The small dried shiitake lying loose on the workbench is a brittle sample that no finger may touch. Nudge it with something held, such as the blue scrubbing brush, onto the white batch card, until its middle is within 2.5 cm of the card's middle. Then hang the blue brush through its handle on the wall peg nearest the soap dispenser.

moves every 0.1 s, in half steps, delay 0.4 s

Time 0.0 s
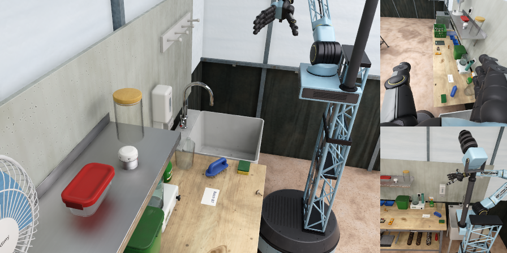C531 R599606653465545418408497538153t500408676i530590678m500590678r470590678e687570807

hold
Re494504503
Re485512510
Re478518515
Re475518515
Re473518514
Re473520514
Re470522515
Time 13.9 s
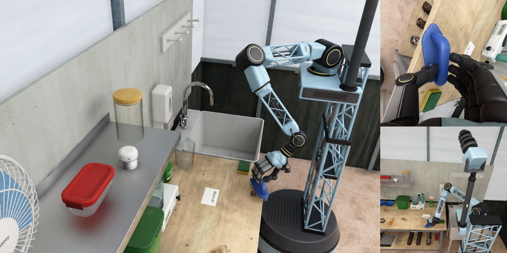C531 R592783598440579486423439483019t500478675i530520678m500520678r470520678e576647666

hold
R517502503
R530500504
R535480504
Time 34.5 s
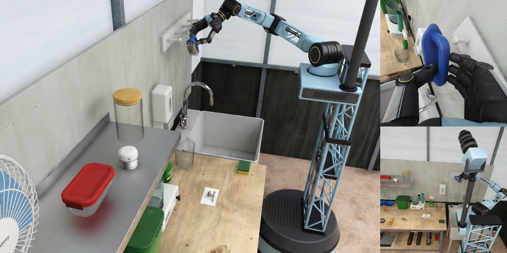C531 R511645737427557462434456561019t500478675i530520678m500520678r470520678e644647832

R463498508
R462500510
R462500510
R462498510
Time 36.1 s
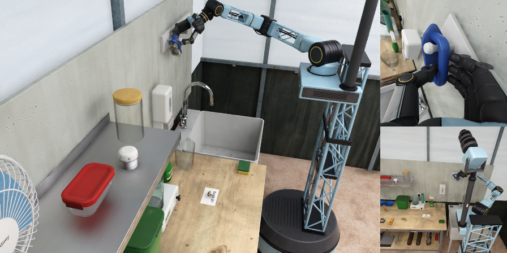C531 R486646738427556462434456561019t500478675i530520678m500520678r470520678e628647825

Rt500499500i500501500m500501500r500501500
hold
Ri500501500m500501500r500501500
Rt500499500i500501500m500501500r500501500
Rt500497500i500503500m500503500r500503500
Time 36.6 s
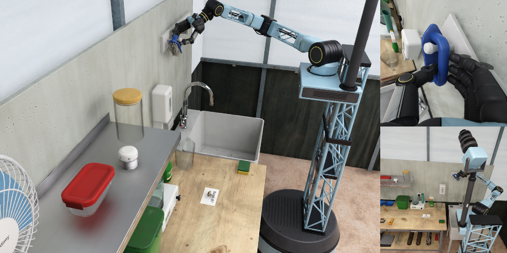C531 R486646738427556462434456561021t500477676i530520678m500521678r470521678e628647825

Rt500493500i500507500m500507500r500507500
Rt500490500i500510500m500510500r500510500
Rt500488500i500512500m500511500r500511500
Rt500488500i500512500m500512500r500512500
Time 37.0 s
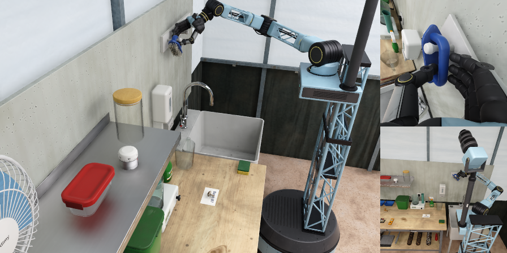C531 R486646738427556462434456561024t500475676i530522678m500523678r470522678e628647825

Rt500488500i500512500m500512500r500512500
Rt500488500i500512500m500512500r500512500
Rt500487500i500512500m500512500r500512500
Rm500510500r500510500
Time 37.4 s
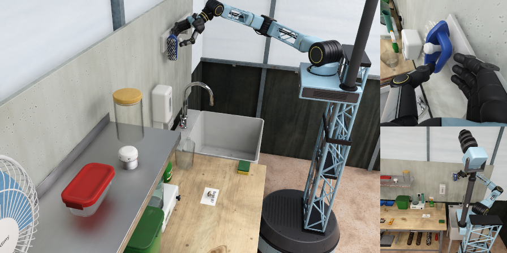C531 R486646738427556462434456561048t500463676i530535678m500535678r470535678e628647825

R499500502i500506500m500510500r500510500
Ri500506500r500509500
Ri500506500m500508500
Rm500508499r500508499
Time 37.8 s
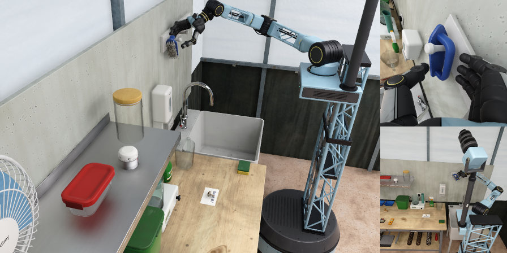C531 R487646738427556462434456561073t500450676i530546678m500546678r470546678e628647825

Ri500506499m500508499r500509499
Ri500507500m500509500
hold
Rr500508500
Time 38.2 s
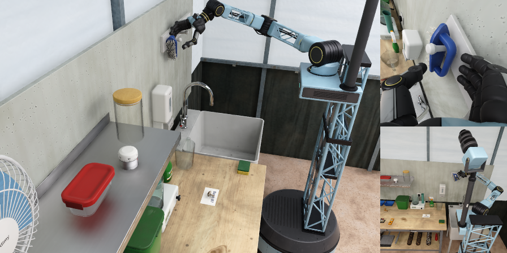C531 R487646738427556462434456561077t500448676i530548678m500548678r470548678e628647825

Ri500506500m500508500r500508501
R494498506
R506490510i500507500m500508500r500508501
R520482517m500508500e518496508
R536472521e529494514
R551468520i500499500m500501500r500502500e537496519
R568458519500498500500i500496500m500495500r500496500e550488525
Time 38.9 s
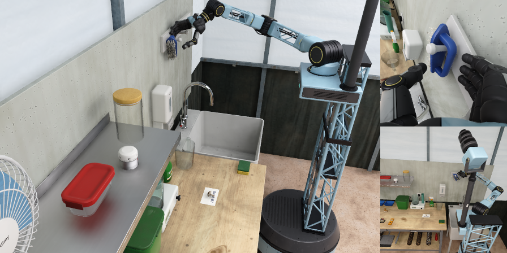C531 R488646738427556462434456562081t500448676i530551678m500551678r470551678e629647825

R582462518i500495500m500494500r500494500e559484525
R584462519e566486526
R579464516e557488521
R565468512
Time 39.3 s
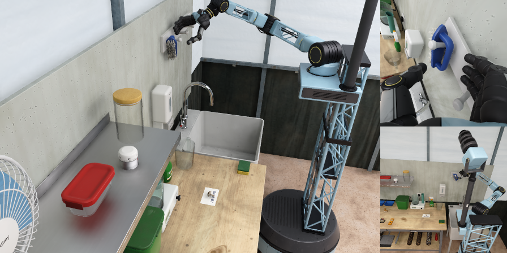C531 R497640742427556462434456561085t500448676i530554678m500556678r470556678e637646829

R552474510
R540482507
R529488505
R515494502
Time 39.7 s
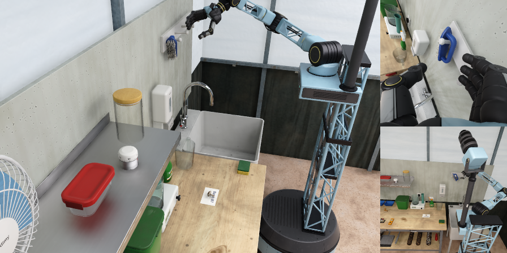C531 R513632746426556462435456561081t500448676i530551678m500551678r470551678e649643834

hold
hold
hold
hold
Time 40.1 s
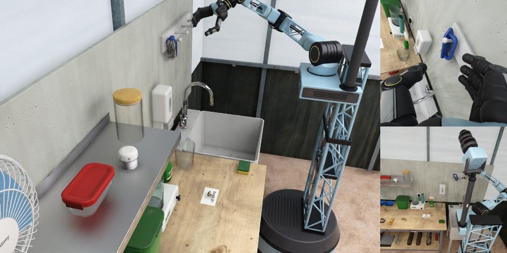C531 R519629747427556462434456561081t500448676i530551678m500551678r470551678e654642835

hold
hold
hold
hold
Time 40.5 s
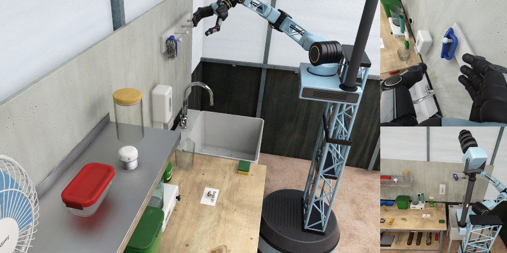C531 R519630747427556461434456561081t500448676i530551678m500551678r470551678e654642835

hold
hold
hold
hold
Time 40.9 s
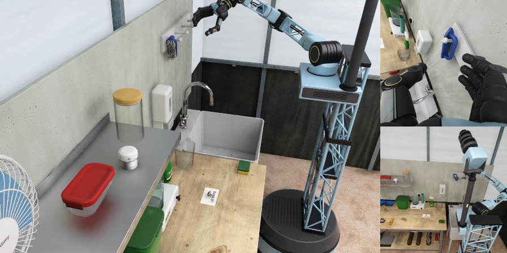C531 R519630747427556461434456561081t500448676i530551678m500551678r470551678e654642835

hold
hold
hold
hold
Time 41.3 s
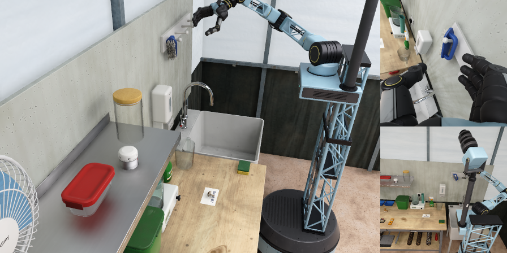C531 R519630747427556461434456561081t500448676i530551678m500551678r470551678e654642835

done
